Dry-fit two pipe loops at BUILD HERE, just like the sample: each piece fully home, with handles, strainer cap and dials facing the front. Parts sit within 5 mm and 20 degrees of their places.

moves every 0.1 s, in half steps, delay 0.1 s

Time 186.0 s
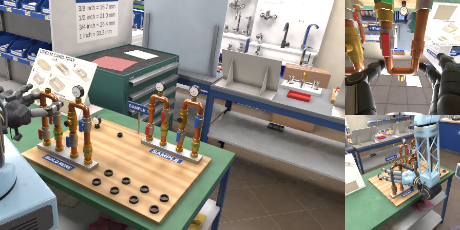C526 R394622509548498588412499548085t500443676i530595676m500551678r470594676e365508453

R500510500
R502510501
R502510499
R501510498
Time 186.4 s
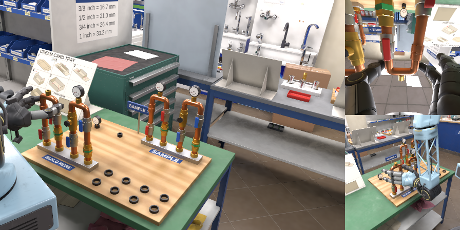C526 R394625509548498588412499548085t500443676i530595676m500551678r470594676e364510455

R500508500
R500506500
R500506500
hold
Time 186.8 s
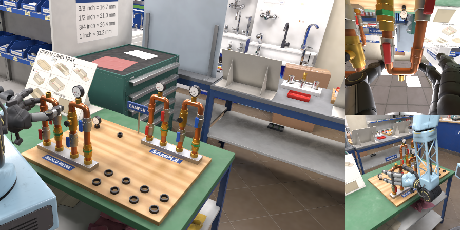C526 R394626509548498588412499548085t500443676i530595676m500551678r470594676e364512455

R500500500
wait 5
Rt500528496m500458490
Rt500512499m500482498
Rt500499500m500500501
Rm500501500
Rt500499500
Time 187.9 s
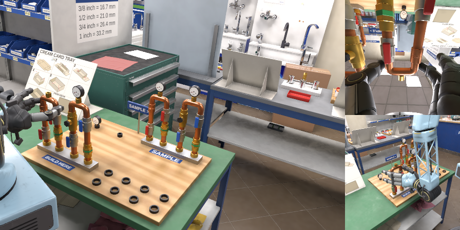C526 R394626509548498588412499548088t500442676i530595676m500553678r470594676e364512455

Rm500500499
Rt500498501m500501500
Rt500497501m500502500
hold
Rt500497500i500509496m500503500r500509496
Rt500495499i500517491m500506500r500516491
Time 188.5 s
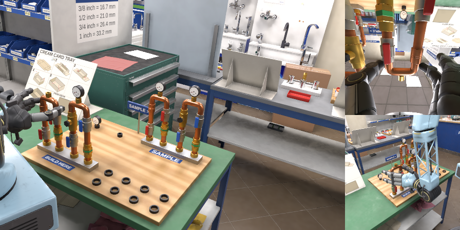C526 R394626509548498588412499548095t500438677i530596676m500556678r470596675e364512455

R501498498t500488499i500529481m500508500r500529481
R496492491t500493499i500522484m500506500r500523484
R490486478m500502500
R481472465t500504499m500497500
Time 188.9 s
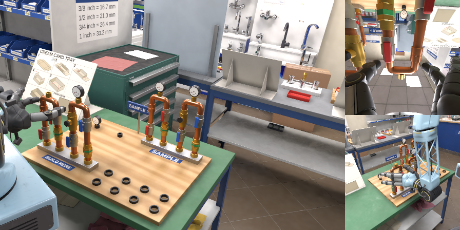C526 R393625506548498588412499548110t500429676i530623659m500563678r470623658e363511454

R476456460498504501500t500508500m500493500
R475438470495510503500t500511500m500490500e526428460
R479426486492516506500t500512500m500488500e547410451
R490426512487524511500m500488500
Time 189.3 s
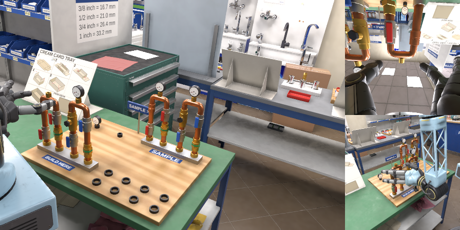C526 R388613500553503585415499553091t500439676i530624657m500553678r470624657e368496445

R507446556479534517500t500507500m500488500
R521470593475544524500t500506500m500488500
R533492611473548530500t500507500m500488500
R534506607474550532500t500509500m500488500
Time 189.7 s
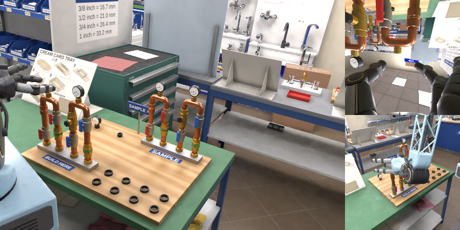C526 R392606517574526562436499577069t500447676i530624657m500539678r470625657e382485441

R536516600478548535500t500510500m500489500
R537524596481548538500t500512500m500495500
R542528593485548539500t500512500m500496500e564548562
R541534589489546538500t500512500e566560567
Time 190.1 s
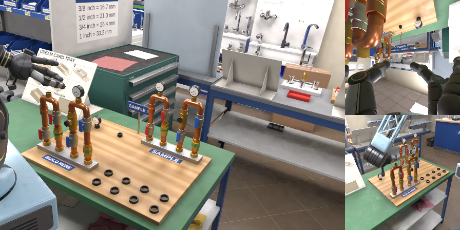C526 R400611537580554526469500595048t500459676i530624657m500530678r470625657e394493452

R544542587493546540500t500501500
R545548583497548541500t500507498i500497503m500487496r500497503
R549554578501548542500t500502500i500501500m500500501r500501500
R550562574505548541500t500505500m500502501
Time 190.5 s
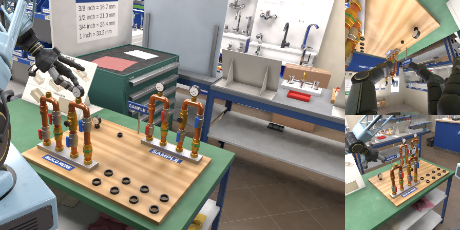C526 R408622555565576496505500600034t500465675i530623658m500522676r470624658e407510467

R549572568509550540500t500504501i500501499r500501499
R550582560512548539500
R548590545512538530500t500502500e570580532
R544592529510528522500r500502498
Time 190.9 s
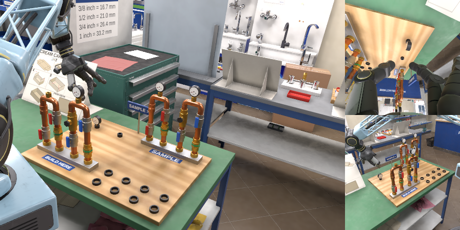C526 R418639568538591484538500592036t500469676i530624657m500528678r470623659e421530477

R533586516508518515500
R524572505506510508500
R516556496503504503500
R510540494
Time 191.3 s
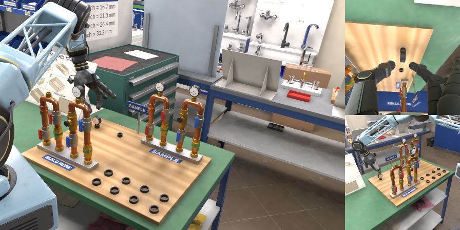C526 R424654570530594483547501588036t500469676i530624657m500528678r470623659e427540480

R505522495
hold
hold
R499500498
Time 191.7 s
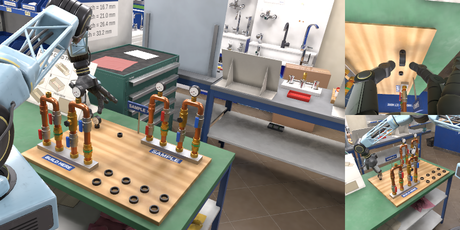C526 R424657570530594484547500588036t500469676i530624657m500528678r470623659e427540480

hold
hold
R505512495502502501500t500503500m500497500r500502498
R510526493t500503499i500499501m500495498r500501499
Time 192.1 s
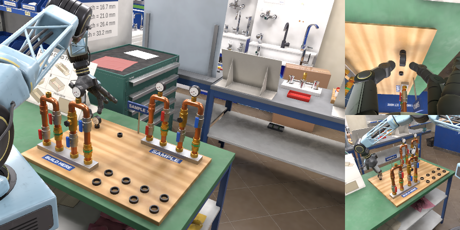C526 R424658569530594484548500588035t500469676i530624657m500528678r470623659e427540480

R510532493t500509498i500495504m500486496r500499501
R508528494t500502500i500501500m500499500r500502498
R507522496t500504499i500499501m500495499r500502498
R505514497t500499501i500503498m500503502r500503497
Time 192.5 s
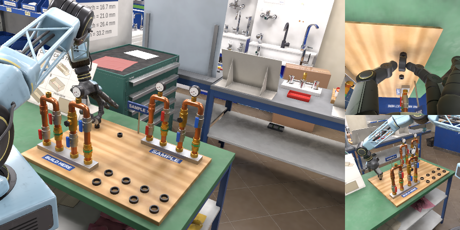C526 R426664568529594484548500588023t500474675i530623658m500521677r470622660e428543480

R502506499t500503501m500498501
hold
Rt500504501m500496501
Rt500505500m500496500
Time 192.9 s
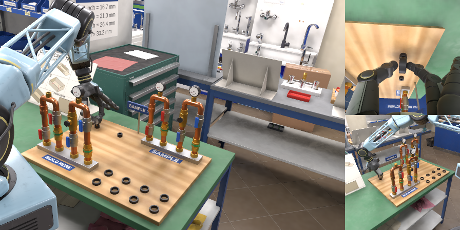C526 R427665568529594484548500588019t500477676i530625657m500519678r470621660e428543480

Rt500505500m500495500
Rt500506500m500499500
Rt500505498m500491497r500503497
Rt500515493i500496503m500474488r500499500
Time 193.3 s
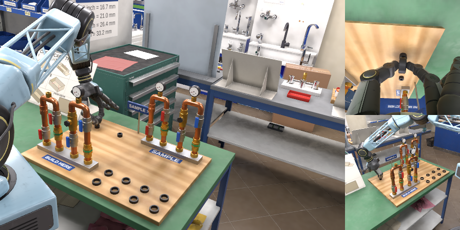C526 R427665568529594485548500588015t500481676i530625657m500518679r470621660e428543480

Rt500524487i500492506m500460477r500496503
R500498500t500527486i500493506m500458474r500494505
R501484498i500492506m500457475r500495504
R499468498i500492506r500496503e510482494
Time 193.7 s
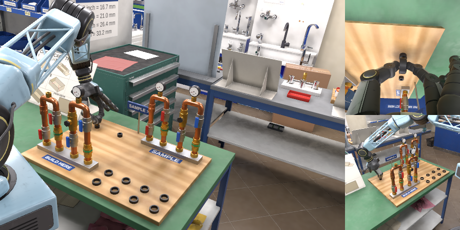C526 R427664568529594485548500588011t500482675i530617663m500517678r470613667e428542480

R496450493i500492506r500496502
R492436483i500492505r500497502
R480416467i500492505r500498501
R471406448i500492505r500495503
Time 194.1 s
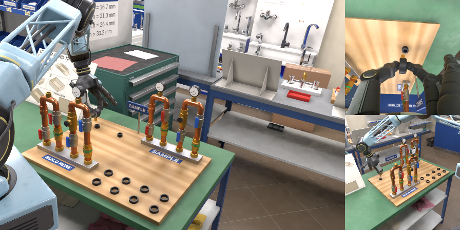C526 R424651564529594485548499588011t500482675i530607670m500516678r470609670e430530476

R464402436i500492504r500495503
R460404428
R459408426r500496502e498406448
R457410423i500496502e497412445
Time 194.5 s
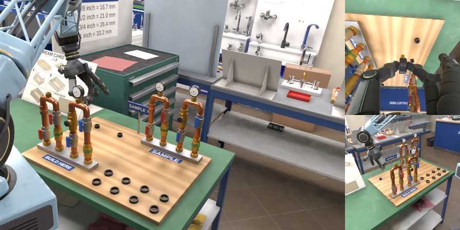C526 R416631550530594486547498588011t500482675i530599675m500516678r470604673e429507465

R455412423e494416442
R454412420i500496502r500497501e488420438
R454414419e487424436
R453418418m500457474r500497501e485430435
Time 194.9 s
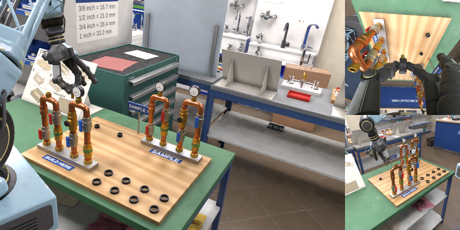C526 R407612532530594486547498588011t500482675i530595676m500516678r470599674e427489451

R453424422r500496502e486436440
R456434427e485446444
R464448438e487458451
R470464446e490470462
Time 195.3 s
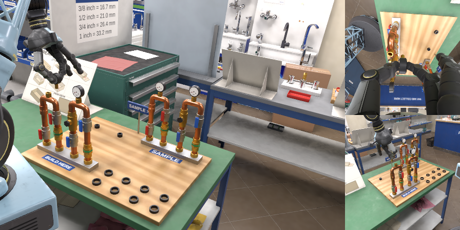C526 R398598517530594486547499588011t500482675i530595677m500516678r470596676e424476437

R479486465
R487506480
hold
R499504498
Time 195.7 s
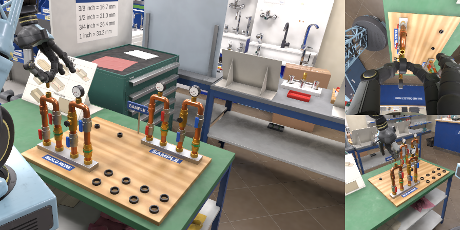C526 R395597512530594485547499588011t500482675i530595677m500516678r470595676e423474434

R501500498498500499500
hold
hold
hold
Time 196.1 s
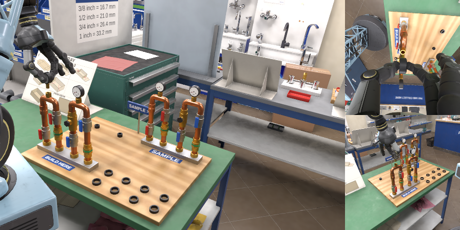C526 R395598511530594484547500588011t500482675i530595677m500516678r470595676e423474435

R502504501
R501508502499498502500
R501510502498496501500
R502510501
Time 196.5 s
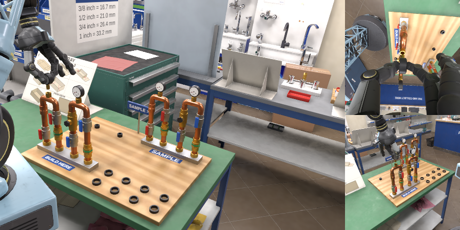C526 R395599512529594484546501589011t500482675i530595677m500516678r470595676e424475436

R500510500
R500510500
R501508498
R501508498
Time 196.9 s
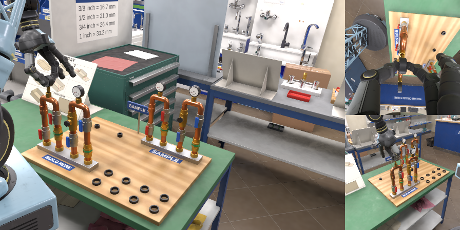C526 R395601512530594483546501589011t500482675i530595677m500516678r470595676e424476437

R500508500
R500510500
R500512500
R500510500
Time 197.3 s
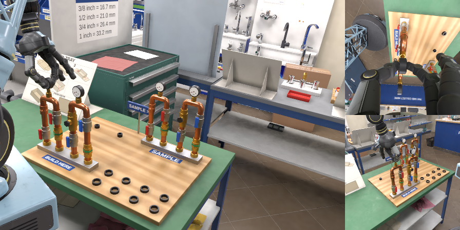C526 R395604512530594483546501589011t500482675i530595677m500516678r470595676e424477438

R502508501
R502508501
R500508500
R500504500
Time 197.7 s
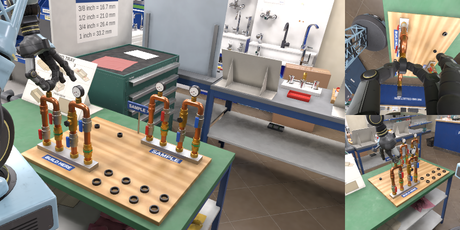C526 R395606512529594483546501589011t500482675i530595677m500516678r470595676e423477439

hold
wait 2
R500500500t500519492m500466482r500499500
Rt500507498m500487496r500499500
Rt500499500m500500501r500501500
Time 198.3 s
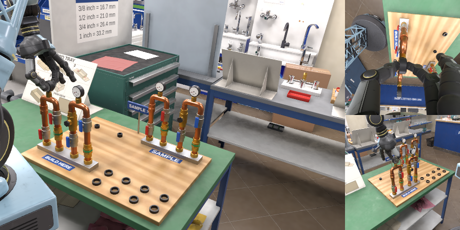C526 R395606512530594484546501589012t500482675i530595677m500517678r470594677e423478439

Rm500501500r500501500
Rt500499499
Rm500500499
Rt500497500m500502499
Rt500493500i500510495m500507499r500509495
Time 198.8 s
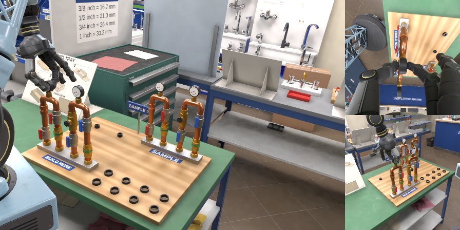C526 R395606512530594484546501589017t500479675i530595677m500519678r470596676e423478439

Rt500491501i500517491m500508500r500516491
Rt500494501i500523486m500505500r500521487
R500498500i500519487r500516489
R496486501t500498500i500512491m500502500r500513490
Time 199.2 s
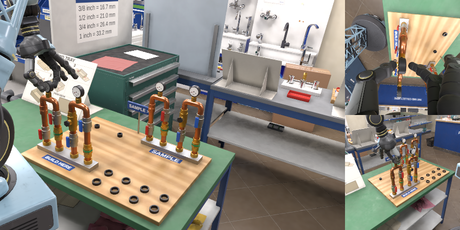C526 R395606512530594484546501589030t500472676i530616664m500526678r470615665e423478439

R491470504t500498500i500508493r500509493
R488452507t500496500m500504500r500506495
R485438510t500498500m500502500
R483416510t500495500i500504496m500504500r500501499
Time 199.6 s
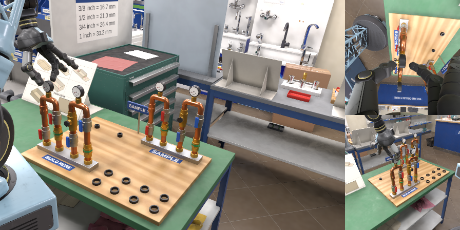C526 R393596514529594484546501589036t500469676i530621660m500529678r470623659e422475436

R485398508t500498500m500501500r500503497
R491402504t500495500m500504500e499480473
R495416503t500498500i500503497m500502500
R499440502t500495500m500505500
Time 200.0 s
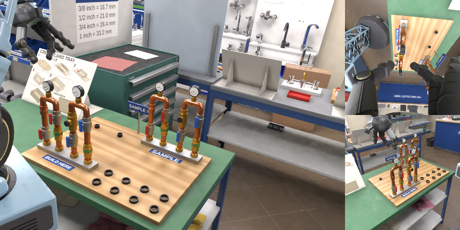C526 R390576515529594484546501589043t500466676i530621660m500532678r470622659e421470430

R500460500t500495500m500506500
R501480498t500495500i500503497m500505500
R502494501
Ri500503497
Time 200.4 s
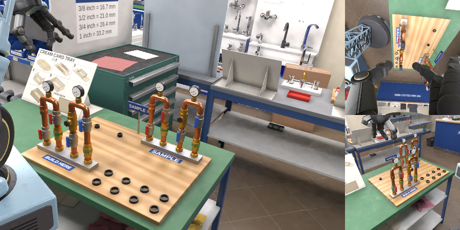C526 R390570515529594484546501589053t500461676i530619662m500537678r470622659e421469428

Ri500503497
Ri500503497
Ri500506494
hold
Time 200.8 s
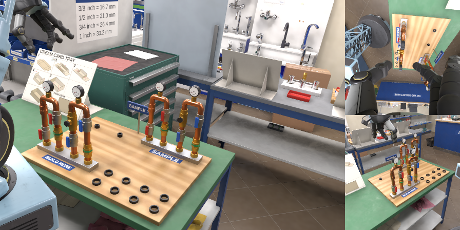C526 R390570515530594484546501589054t500460676i530618663m500538678r470622659e421469429

hold
hold
hold
hold
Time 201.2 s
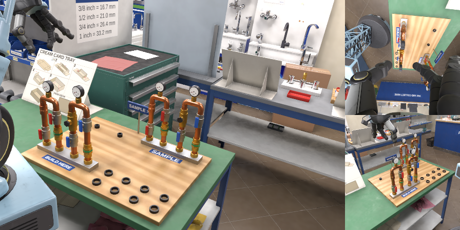C526 R390570515530594484546501589054t500460676i530619662m500538678r470622659e421469429

done
